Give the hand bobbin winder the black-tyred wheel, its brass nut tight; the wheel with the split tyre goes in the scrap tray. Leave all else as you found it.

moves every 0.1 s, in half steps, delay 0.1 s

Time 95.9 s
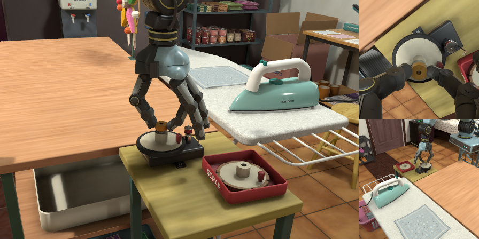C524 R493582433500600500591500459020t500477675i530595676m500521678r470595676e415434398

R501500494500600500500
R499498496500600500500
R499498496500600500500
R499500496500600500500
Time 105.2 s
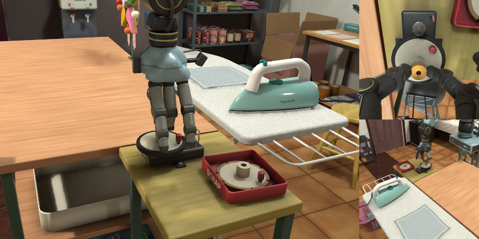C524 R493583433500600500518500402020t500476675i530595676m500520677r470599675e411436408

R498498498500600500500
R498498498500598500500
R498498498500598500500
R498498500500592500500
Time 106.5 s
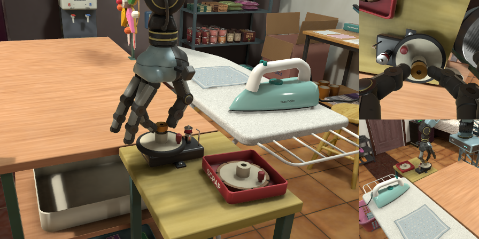C524 R493583432500600500415500447026t500474675i530595676m500523678r470599675e405439421

Rt500496501i500520488m500505500r500517488
R500500500500486500500t500499501i500517488m500502500r500515489
R500498500500464500500i500513490r500512490
R500498498500438500500i500509493r500508493
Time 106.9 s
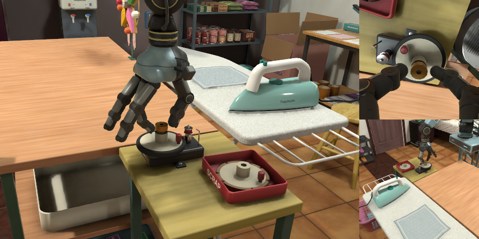C524 R493583433500600500417500444037t500469675i530615665m500529678r470616664e405439421

R500496498500416500500r500505496
R500496500500404500500i500503498r500503498
R500498500500400500500r500501499
R500500500500400500500
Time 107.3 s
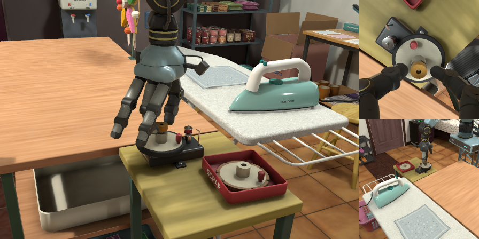C524 R493582432500600500459500409036t500469676i530624657m500529678r470625657e408437415

R500500500500400500500
R500498500500400500500r500504496
R498500500500400500500r500505496
R500500498500402500500
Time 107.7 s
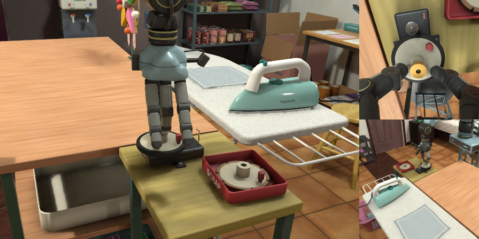C524 R493582432500600500529500404036t500469676i530624657m500529678r470620661e411435407

R500500498500402500500
R500498500500402500500r500501499
R500500500500400502500
R500500500500400502500
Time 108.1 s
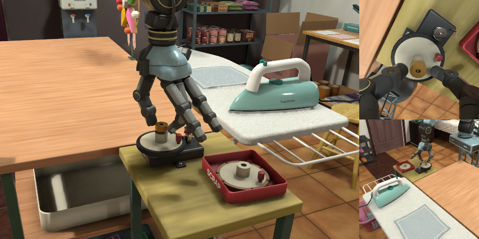C524 R493582432501600500589499454036t500469676i530624657m500529678r470625657e415434399

R500500500500400502500
R500500500500402500500
R500500500500402500500
R500500498500400500500
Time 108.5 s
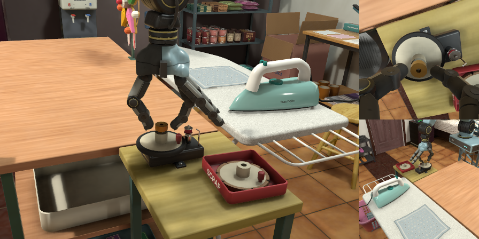C524 R493582432500600499597500524036t500469676i530624657m500529678r470625657e419434393

R500500498500400500500
R500500498500400500500
R500500500500402502500
R500500500500402502500
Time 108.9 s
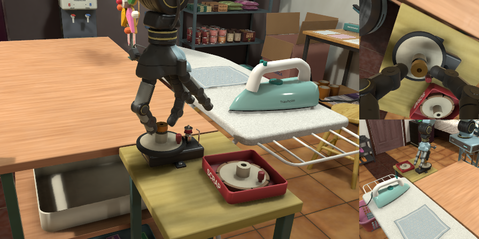C524 R493582432501600500564500576036t500469676i530624657m500529678r470625657e421434388

R500500500500400500500
R500500500500400500500
R500498500500402500500
R500500500500402500500
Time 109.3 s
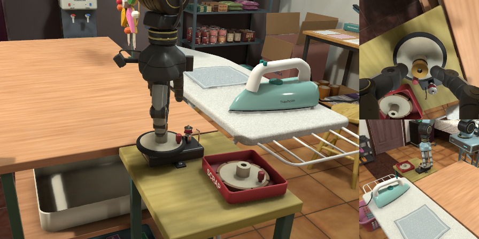C524 R493582432500600500498500600036t500469676i530624657m500529678r470625657e425435381

R500500500500400500500
R500500500500400500500
R500500498500402500500
R500500498500402500500
